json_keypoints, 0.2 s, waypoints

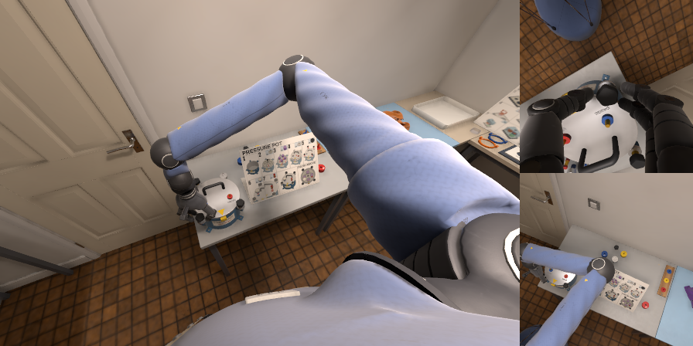R 563 89 168, 1 1 -100, 47 88 1, 43, tips 0 -33 176, 15 33 178, -15 32 178. Base. Head -19 50. Camera 130 -28 907, 60 -21 -77, -33 -95 0
{"arm": {"points": [562.1, 87.9, 287.9, 547.8, 60.7, 167.7, 577.8, 116.5, 168.2], "thumb": [0.0, -33.1, 175.9], "index": [15.2, 33.0, 177.6], "middle": [-15.2, 32.5, 177.5]}, "base": [0.0, 0.0, 0.000], "head": [-0.331, 0.878]}

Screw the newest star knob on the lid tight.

{"arm": {"points": [564.6, 86.8, 287.9, 562.6, 55.8, 167.6, 566.8, 120.0, 168.2], "thumb": [0.0, -33.7, 176.9], "index": [15.2, 33.4, 177.5], "middle": [-15.2, 32.3, 178.5]}, "base": [-0.2, 0.5, 0.000], "head": [-0.330, 0.878]}
